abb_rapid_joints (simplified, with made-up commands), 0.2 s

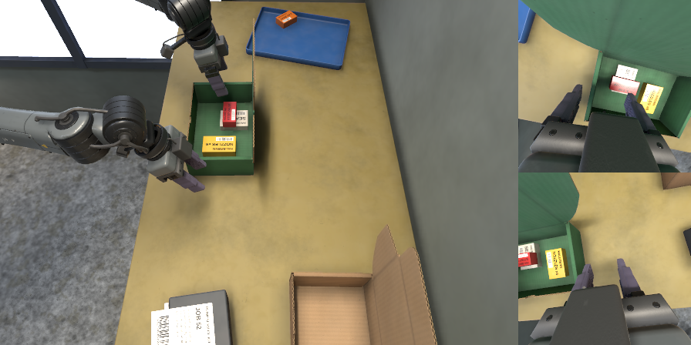R joints 11 -3 -19 91 -28 -74 14, 537 -16 120, 39 26 -88, 55 -83 0, 46. L joints -8 8 -6 116 -17 -97 60, 411 248 117, 20 14 -97, 59 -81 0, 79. Torso joints 561. Base. Camera 863 -280 800, -28 43 -86, 84 54 0
T_ROB_R: MoveAbsJ [11.5,-3.0,-18.8,90.8,-27.7,-73.6,14.1], v10, fine, tool0;
T_ROB_R: g_MoveTo 46.1;
T_ROB_L: MoveAbsJ [-7.9,8.3,-5.6,115.8,-16.8,-97.1,60.2], v10, fine, tool0;
T_ROB_L: g_MoveTo 79.4;
Set_torso [561.4];
Set_base [0.0,0.0,0.0];

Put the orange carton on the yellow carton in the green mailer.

T_ROB_R: MoveAbsJ [11.5,-2.9,-18.9,90.7,-27.6,-73.6,14.1], v10, fine, tool0;
T_ROB_L: MoveAbsJ [-14.7,6.9,2.0,121.1,-19.7,-96.5,60.6], v300, fine, tool0;
Set_base [0.0,0.2,0.0];
